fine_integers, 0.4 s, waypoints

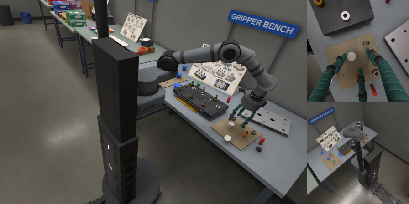R 519 -328 73, 11 20 -97, 91 37 18, 72. Base. Camera -407 -629 748, 53 61 -59, 79 -60 8
51900,-32848,7320,-17195,-25865,-3567,7232,0,0,0

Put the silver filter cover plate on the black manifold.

67569,-31329,9451,-19377,-26650,-6138,11054,-12,-4,1
